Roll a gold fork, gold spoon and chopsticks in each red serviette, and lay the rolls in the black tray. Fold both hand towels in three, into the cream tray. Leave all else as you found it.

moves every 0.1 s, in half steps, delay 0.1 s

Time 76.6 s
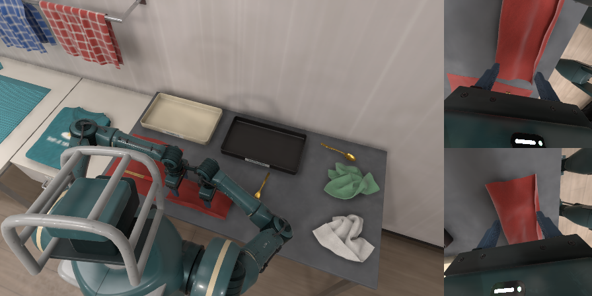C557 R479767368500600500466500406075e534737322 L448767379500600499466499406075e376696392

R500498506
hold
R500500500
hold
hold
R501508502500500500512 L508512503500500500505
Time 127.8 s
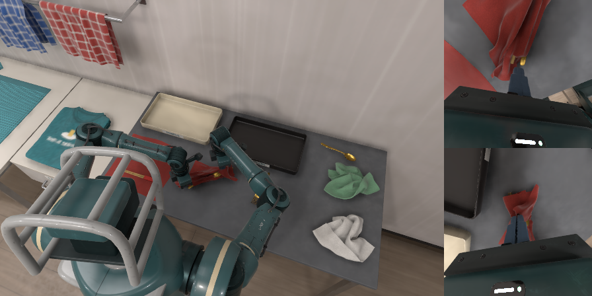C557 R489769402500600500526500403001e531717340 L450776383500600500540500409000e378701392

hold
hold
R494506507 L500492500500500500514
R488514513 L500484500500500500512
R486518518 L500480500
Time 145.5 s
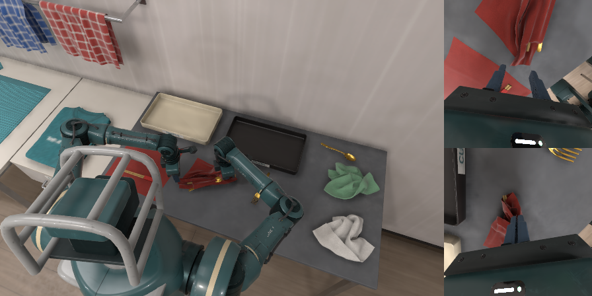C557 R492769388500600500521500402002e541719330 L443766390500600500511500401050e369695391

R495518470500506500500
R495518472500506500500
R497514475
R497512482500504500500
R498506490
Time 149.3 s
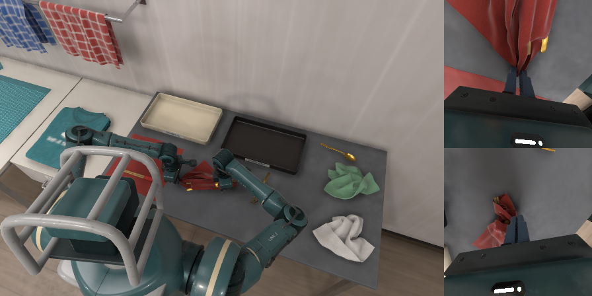C557 R491773380500600500516500401002e543722326 L441782391500600500479500402008e369702390

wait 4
L500502500500500500490
hold
hold
hold
R507502506 L498492501
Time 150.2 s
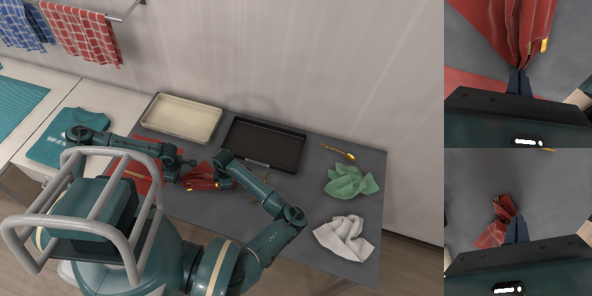C557 R491773380500600500516500401002e543722326 L441782391501600500479500402003e369702390

R515502511 L498482501e499484503
R519500516 L498474501
R522498517 L500472500
R518498514 L500478500
R513500512 L498484501
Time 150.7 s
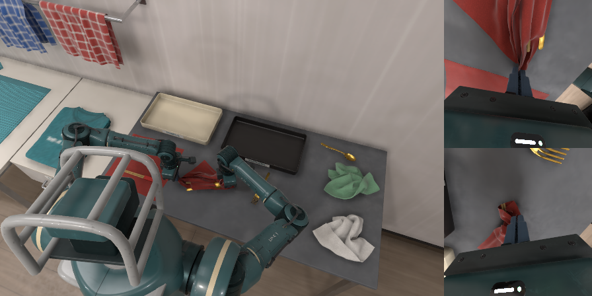C557 R496773384500600500516500401002e544722326 L441776391501600500479500402003e368699391

R508500510 L498490501
R507500506500498500500 L498496501500496500500
R504500505500494500500 L500498500500492500500
R506500504500490500500 L500498500500490500500
R504500505500488500500 L499498498500486500500
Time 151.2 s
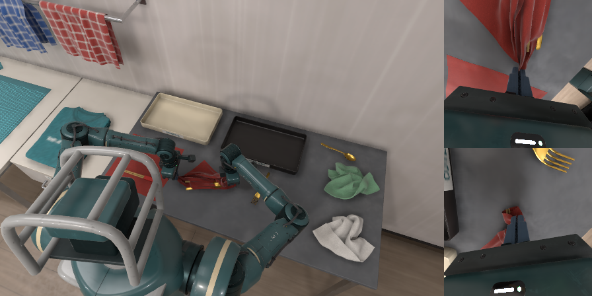C557 R498773386500600500520500402002e544721327 L440774391500600500484500401003e368698391

R506500504500486500500 L497500499500484500500
R504500505500482500500 L498500501500480500500
R504500505500480500500 L500498500500478500500
R504500505500478500500 L499498498500476500500
R503500503500476500500 L499500498500474500500
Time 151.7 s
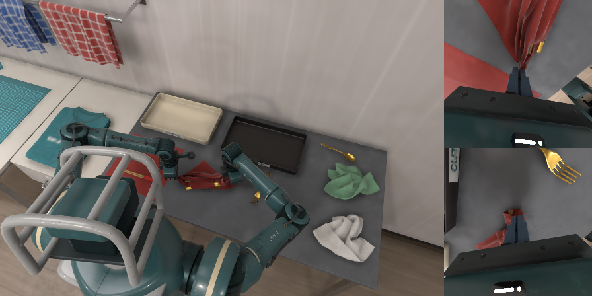C557 R499773387500600500537500407002e545719327 L440774391500600500503500400003e367699390

R503500503500476500500 L497500499500470500500
R503500503500474500500 L497500499500468500500
R503500503500470500500 L499498498500468500500
R503500503500470500500 L499498498500468500500e500500500
R503500503500468500500 L499500498500464500500
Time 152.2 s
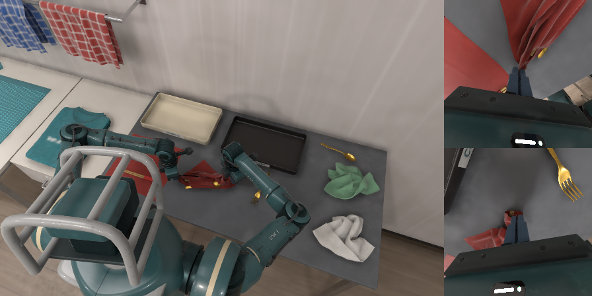C557 R500773388500600500557500418002e545718327 L440774391500600501530500404002e367699390

R503500503500468500500 L499500498500464500500
R503500503500468500500 L499500496499464498500
R503500503500466500500 L499500496499462498500
R501500502500466500500 L499498498500462500500e500500500
R503500501500468500500 L500498500500462500500
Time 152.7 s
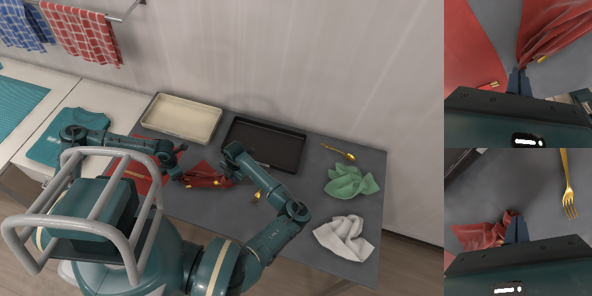C557 R501773389500600500580500440002e545717328 L439774390501600500561500421002e366701390

R503500501498468501500 L499500498500464500500
R503498501498466501500 L497500499500464500500
R501498502500466500500 L497500499500462500500
R503500503500468500500 L499500498498464501500
R503500501500470500500 L499500498498464501500
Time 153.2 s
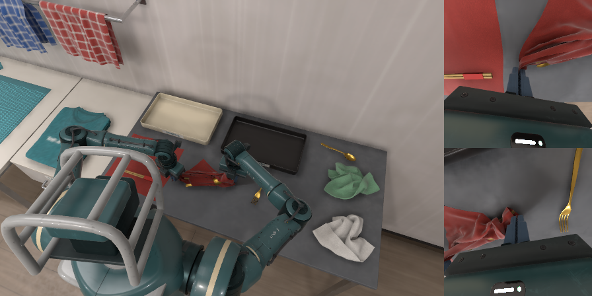C557 R501773389499600500595500467002e546715328 L439773390501600500585500447003e365702390

R503500501500470500500 L497500499500466500500e500498500
R503500501499470498500 L497500499500468500500
R504500500499472498500 L497498499500468500500
R503500501500474500500 L496500500500468500500
R504500500500476500500 L496500500501472502500
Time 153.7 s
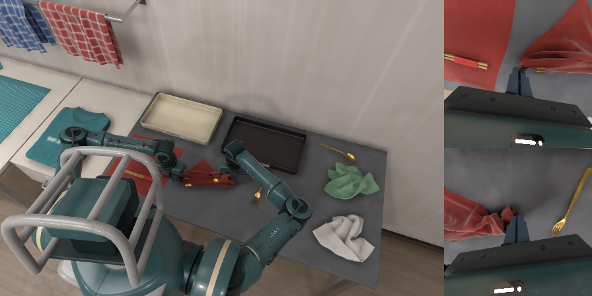C557 R501773390499600500600501494002e546714329 L439773389501600500597499475003e365702389

R504500500499478498500 L496500500501474502500
R506500500499480498500 L496500501501478502500
R506500500 L496500501501486502500
R506500500
hold
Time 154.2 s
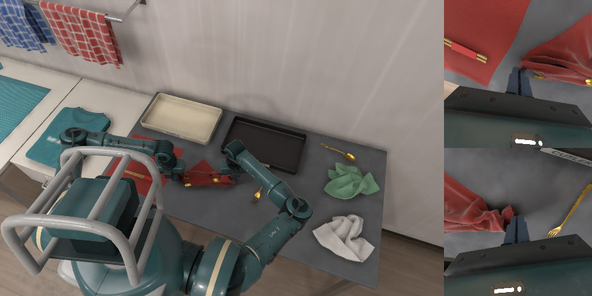C557 R501773390499600500599501510002e546714329 L439773389501600500600499493003e365703389

hold
L492502501
R508500499
R510500498 L492502501
L492500501
R508502499
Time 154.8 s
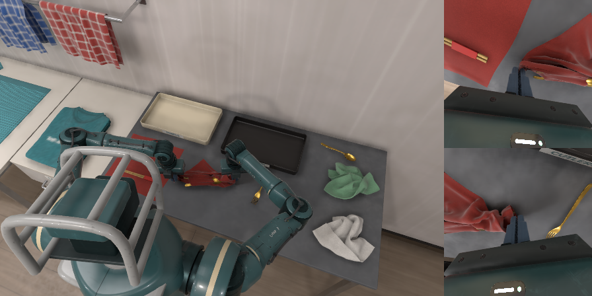C557 R501773390499600500599501510002e546714329 L439773389501600500600499493003e365703389

hold
hold
hold
R510500498 L492502501
L490502502
R510500498 L490502502
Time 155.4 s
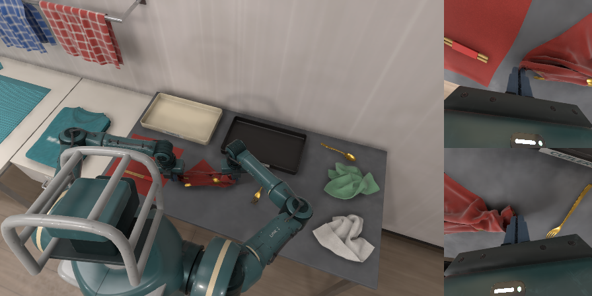C557 R502773390499600500599501510003e546714329 L439773389501600500600499493003e364703389

R513500499 L490500502
hold
hold
hold
hold
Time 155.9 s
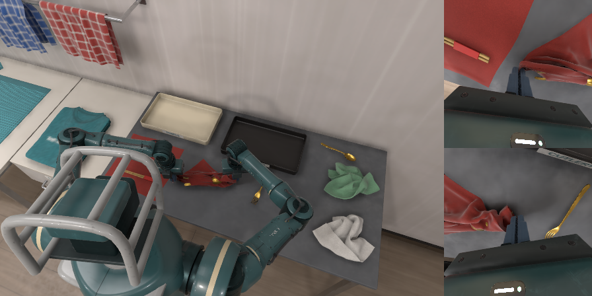C557 R502773390499600500599501510002e546713329 L438773389501600500600499493003e364703389

L493502503
R510502498 L490502502
hold
R510500498 L492500501
R510500498
